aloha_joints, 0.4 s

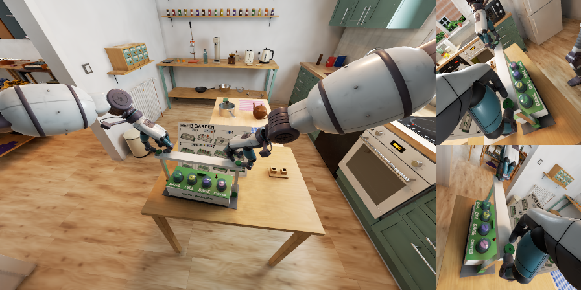R joints 142 31 -144 121 75 -14 38, 585 -25 257, 0 0 -100, 52 85 0, 16, tips 24 33 133, 26 83 135, 9 55 93. L joints 118 68 -113 101 127 -61 -69, 611 330 257, 0 1 -100, -3 100 1, 16, tips 24 -33 133, 26 -83 135, 9 -55 93. Torso joints 528. Base. Camera 162 10 713, 75 9 -65, 12 -99 0
[2.063, 1.186, -1.979, 1.764, 2.222, -1.058, -1.212, 0.13, 0.024, -0.033, 0.133, 0.026, -0.083, 0.135, 0.009, -0.055, 0.093, 2.473, 0.535, -2.505, 2.114, 1.302, -0.240, 0.670, 0.13, 0.024, 0.033, 0.133, 0.026, 0.083, 0.135, 0.009, 0.055, 0.093, 0.528, 0.000, 0.000, 0.000]

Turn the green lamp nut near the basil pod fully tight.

[2.087, 1.222, -1.999, 1.813, 2.165, -0.963, -1.052, 0.14, 0.024, -0.032, 0.133, 0.025, -0.084, 0.135, 0.009, -0.055, 0.092, 2.436, 0.569, -2.462, 2.067, 1.816, -0.249, 0.008, 0.13, 0.024, 0.033, 0.133, 0.026, 0.083, 0.135, 0.009, 0.055, 0.093, 0.528, 0.000, 0.000, 0.000]
